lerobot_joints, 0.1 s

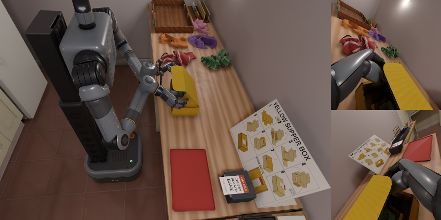R joints 12 31 -65 116 -46 -95 173, 492 -90 968, 90 25 -36, 23 -97 -11, 5, tips 17 37 124, 24 58 124, 6 58 125, -13 57 121. L joints 7 39 -61 119 -45 -89 173, 496 134 963, 89 -26 -37, -25 -96 9, 0, tips 16 -39 123, 24 -52 124, 6 -53 123, -13 -53 120. Torso joints 708. Base. Camera 278 -780 1743, 10 62 -78, 99 -9 6
{"right_j1.pos": 11.9, "right_j2.pos": 31.4, "right_j3.pos": -65.0, "right_j4.pos": 115.7, "right_j5.pos": -45.9, "right_j6.pos": -94.9, "right_j7.pos": 172.7, "right_grip.pos": 5, "right_thumb_x.pos": 16.8, "right_thumb_y.pos": 36.7, "right_thumb_z.pos": 123.6, "right_index_x.pos": 24.5, "right_index_y.pos": 57.7, "right_index_z.pos": 124.4, "right_middle_x.pos": 5.6, "right_middle_y.pos": 57.9, "right_middle_z.pos": 124.8, "right_ring_x.pos": -13.5, "right_ring_y.pos": 56.8, "right_ring_z.pos": 120.6, "left_j1.pos": 7.3, "left_j2.pos": 38.8, "left_j3.pos": -60.5, "left_j4.pos": 119.2, "left_j5.pos": -45.2, "left_j6.pos": -88.6, "left_j7.pos": 172.7, "left_grip.pos": 0, "left_thumb_x.pos": 16.5, "left_thumb_y.pos": -38.6, "left_thumb_z.pos": 123.1, "left_index_x.pos": 24.0, "left_index_y.pos": -52.4, "left_index_z.pos": 123.8, "left_middle_x.pos": 5.6, "left_middle_y.pos": -53.2, "left_middle_z.pos": 123.4, "left_ring_x.pos": -13.1, "left_ring_y.pos": -53.0, "left_ring_z.pos": 120.4, "t1.pos": 708.5, "forward.pos": 0.0, "left.pos": 0.0, "turn_left.pos": 0.0}

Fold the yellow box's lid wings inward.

{"right_j1.pos": 11.9, "right_j2.pos": 31.4, "right_j3.pos": -64.9, "right_j4.pos": 115.6, "right_j5.pos": -45.7, "right_j6.pos": -94.7, "right_j7.pos": 172.7, "right_grip.pos": 23, "right_thumb_x.pos": 16.8, "right_thumb_y.pos": 28.1, "right_thumb_z.pos": 123.6, "right_index_x.pos": 25.5, "right_index_y.pos": 67.8, "right_index_z.pos": 124.4, "right_middle_x.pos": 5.6, "right_middle_y.pos": 68.1, "right_middle_z.pos": 124.3, "right_ring_x.pos": -14.5, "right_ring_y.pos": 64.9, "right_ring_z.pos": 120.5, "left_j1.pos": 7.4, "left_j2.pos": 38.8, "left_j3.pos": -60.5, "left_j4.pos": 119.1, "left_j5.pos": -45.1, "left_j6.pos": -88.5, "left_j7.pos": 172.7, "left_grip.pos": 0, "left_thumb_x.pos": 21.4, "left_thumb_y.pos": -64.5, "left_thumb_z.pos": 111.9, "left_index_x.pos": 23.0, "left_index_y.pos": -36.5, "left_index_z.pos": 116.0, "left_middle_x.pos": 5.6, "left_middle_y.pos": -46.0, "left_middle_z.pos": 119.7, "left_ring_x.pos": -13.1, "left_ring_y.pos": -49.7, "left_ring_z.pos": 119.0, "t1.pos": 708.4, "forward.pos": -0.1, "left.pos": 0.0, "turn_left.pos": 0.0}
